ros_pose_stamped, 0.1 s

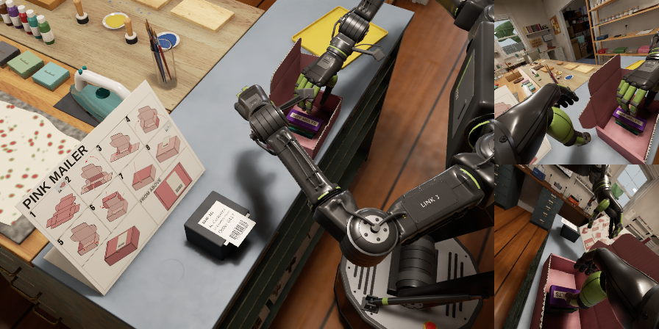R 438 -30 977, 10 28 -96, 49 82 29, 52, tips 15 14 124, 21 80 125, 4 80 125, -13 81 122, -28 83 110. L 544 110 1065, -8 -46 -88, -73 63 -26, 70, tips 15 -5 125, 21 -89 126, 4 -89 126, -12 -90 122, -27 -90 109. Base. Camera 341 941 1955, 18 -59 -79, -96 -28 -1
right_pose: {position: {x: 0.4382, y: -0.0299, z: 0.9771}, orientation: {x: 0.256, y: 0.955, z: 0.149, w: 0.011}}
right_gripper: {position: 0.0516}
right_thumb: {thumb_x: 0.0149, thumb_y: 0.0135, thumb_z: 0.1244}
right_index: {index_x: 0.0207, index_y: 0.0798, index_z: 0.1254}
right_middle: {middle_x: 0.0043, middle_y: 0.0803, middle_z: 0.1251}
right_ring: {ring_x: -0.0126, ring_y: 0.0813, ring_z: 0.1218}
right_little: {little_x: -0.0277, little_y: 0.0825, little_z: 0.1097}
left_pose: {position: {x: 0.5442, y: 0.1097, z: 1.0652}, orientation: {x: 0.377, y: -0.895, z: 0.202, w: 0.130}}
left_gripper: {position: 0.0697}
left_thumb: {thumb_x: 0.0149, thumb_y: -0.0045, thumb_z: 0.1245}
left_index: {index_x: 0.0214, index_y: -0.0891, index_z: 0.1256}
left_middle: {middle_x: 0.0040, middle_y: -0.0893, middle_z: 0.1256}
left_ring: {ring_x: -0.0123, ring_y: -0.0900, ring_z: 0.1219}
left_little: {little_x: -0.0271, little_y: -0.0900, little_z: 0.1089}
base: {forward: 0.0000, left: 0.0000, turn_left: 0.000}

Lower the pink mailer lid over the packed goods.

right_pose: {position: {x: 0.4366, y: -0.0279, z: 0.9787}, orientation: {x: 0.303, y: 0.931, z: 0.204, w: -0.006}}
right_gripper: {position: 0.0512}
right_thumb: {thumb_x: 0.0148, thumb_y: 0.0135, thumb_z: 0.1243}
right_index: {index_x: 0.0207, index_y: 0.0805, index_z: 0.1254}
right_middle: {middle_x: 0.0043, middle_y: 0.0802, middle_z: 0.1251}
right_little: {little_x: -0.0275, little_y: 0.0831, little_z: 0.1095}
left_pose: {position: {x: 0.5752, y: 0.0730, z: 1.0787}, orientation: {x: 0.360, y: -0.904, z: 0.197, w: 0.121}}
left_gripper: {position: 0.0698}
left_thumb: {thumb_x: 0.0150, thumb_y: -0.0046, thumb_z: 0.1245}
left_index: {index_x: 0.0214, index_y: -0.0893, index_z: 0.1256}
left_middle: {middle_x: 0.0040, middle_y: -0.0895, middle_z: 0.1256}
left_ring: {ring_x: -0.0123, ring_y: -0.0902, ring_z: 0.1219}
left_little: {little_x: -0.0275, little_y: -0.0920, little_z: 0.1089}
